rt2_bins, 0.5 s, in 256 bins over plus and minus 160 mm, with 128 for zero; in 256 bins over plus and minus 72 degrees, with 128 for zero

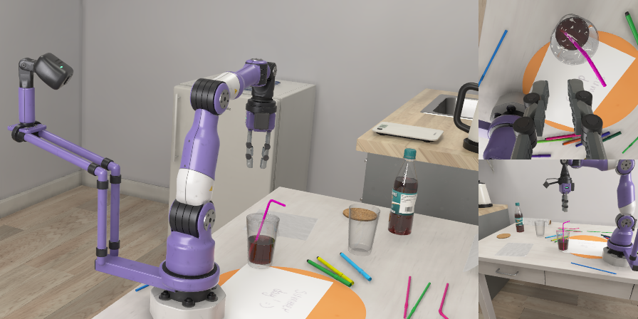R 289 -10 253, -3 0 -100, 45 -89 -1, 19. Camera -1117 -572 675, 88 38 -27, 41 -91 7

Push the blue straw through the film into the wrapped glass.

0 114 155 90 130 129 183 195
